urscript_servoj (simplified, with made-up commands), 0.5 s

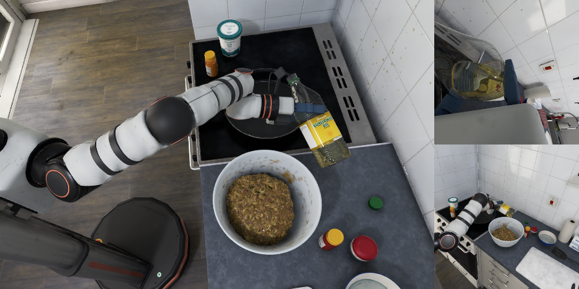R joints -42 134 80 -141 59 52, 480 -609 195, 38 -91 -16, -22 -26 94, 75. Torso joints 759. Camera -3 -595 860, 39 26 -88, 40 -91 -9
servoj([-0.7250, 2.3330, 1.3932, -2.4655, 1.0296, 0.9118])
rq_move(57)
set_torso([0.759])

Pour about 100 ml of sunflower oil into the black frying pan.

servoj([-0.7237, 2.3344, 1.3947, -2.4679, 1.0357, 0.9086])
rq_move(64)
